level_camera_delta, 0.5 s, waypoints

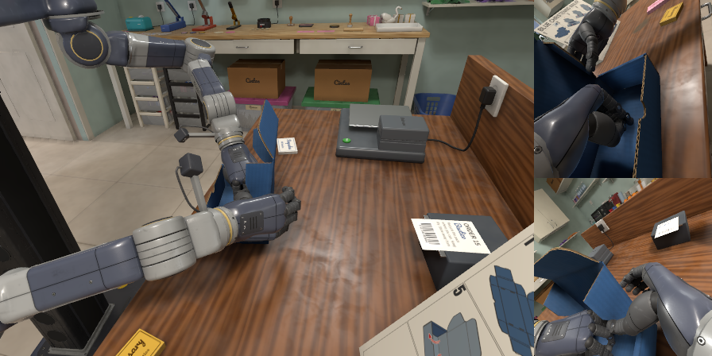R -14 340 475, 8 34 94, 100 0 -9, 61, tips 15 5 125, 21 81 125, 4 81 126, -12 81 122, -28 84 109. L -77 433 556, 7 99 -14, -40 16 90, 0, tips 14 -51 115, 24 -45 124, 3 -46 123, -12 -51 122, -28 -53 109. Base. Camera 448, -2 54 84, 100 4 0

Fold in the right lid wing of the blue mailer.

R477497427500498500496t500503500i500500500m500500500r500500500l500500500 L498512503501499501500t496509505i503493502m499496502r500500500l500500500 B500500500
